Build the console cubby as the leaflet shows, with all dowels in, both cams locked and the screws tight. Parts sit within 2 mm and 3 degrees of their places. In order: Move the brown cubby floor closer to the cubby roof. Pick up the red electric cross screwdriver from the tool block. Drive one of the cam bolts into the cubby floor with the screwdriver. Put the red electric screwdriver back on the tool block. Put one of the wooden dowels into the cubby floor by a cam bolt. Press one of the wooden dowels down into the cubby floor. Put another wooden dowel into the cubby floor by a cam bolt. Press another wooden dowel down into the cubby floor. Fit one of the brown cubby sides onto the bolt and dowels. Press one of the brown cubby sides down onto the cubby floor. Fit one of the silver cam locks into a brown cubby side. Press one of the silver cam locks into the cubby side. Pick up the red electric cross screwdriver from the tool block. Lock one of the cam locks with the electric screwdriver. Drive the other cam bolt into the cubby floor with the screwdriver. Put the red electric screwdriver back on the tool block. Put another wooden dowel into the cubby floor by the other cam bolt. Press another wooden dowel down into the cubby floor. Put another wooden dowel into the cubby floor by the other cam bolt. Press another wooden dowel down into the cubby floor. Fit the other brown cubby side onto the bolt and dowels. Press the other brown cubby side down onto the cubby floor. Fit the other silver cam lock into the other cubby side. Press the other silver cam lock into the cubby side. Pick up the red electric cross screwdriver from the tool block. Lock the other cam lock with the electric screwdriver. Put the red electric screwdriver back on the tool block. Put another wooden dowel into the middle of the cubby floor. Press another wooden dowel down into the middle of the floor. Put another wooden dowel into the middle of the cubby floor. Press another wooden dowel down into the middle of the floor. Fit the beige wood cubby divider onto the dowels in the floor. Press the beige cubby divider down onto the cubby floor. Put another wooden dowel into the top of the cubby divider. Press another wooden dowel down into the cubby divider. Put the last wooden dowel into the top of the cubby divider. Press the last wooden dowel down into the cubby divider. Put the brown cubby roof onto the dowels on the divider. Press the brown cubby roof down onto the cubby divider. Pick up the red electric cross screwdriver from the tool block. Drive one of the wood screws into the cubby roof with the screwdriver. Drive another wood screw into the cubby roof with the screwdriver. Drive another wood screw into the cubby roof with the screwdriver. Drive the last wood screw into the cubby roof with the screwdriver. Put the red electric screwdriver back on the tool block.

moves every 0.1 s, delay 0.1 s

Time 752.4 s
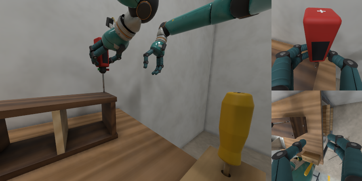C508 R519487370463591479576542549054t500464645i512535647m488535647e584443324 L466484346435545561568498573035t500527645i512474645m488475645e452432262

L501508501
L501499501
L500490501
L497480499
L493473495t500464482i500530489m500530488
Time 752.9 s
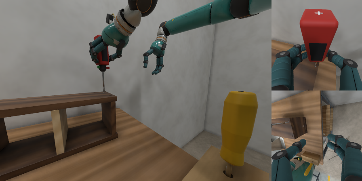C508 R519487371463591479576542549054t500464645i512535647m488535647e584443323 L466481345437548561569499572035t500526644i512473646m488474646e452430260

L479475485
L464479476e464474477
L453484470
L450489466e445488473
L448491465e443494471
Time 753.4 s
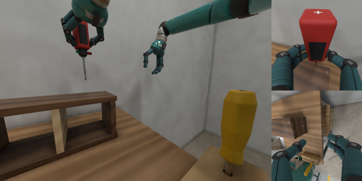C508 R519487371463590479576543549054t500464645i512535647m488535647e584443323 L449469334438548562570499571035t500526644i512473646m488474646e437418251

L448495466e449494466
L448496466e454495462
L448497466e457498459
L448499465
L448499465t500465483e456513455
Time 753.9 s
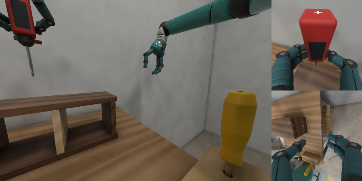C508 R519487370463590479576543549054t500464645i512535647m488535647e584443323 L420466315438548562570499571035t500526644i512473646m488474646e409415231

L449499466e458518453
L448499466499497500500e467516452
L449500466500489500500e480510463
L450501466500480500500e490507478
L451501468500476500500e494505488
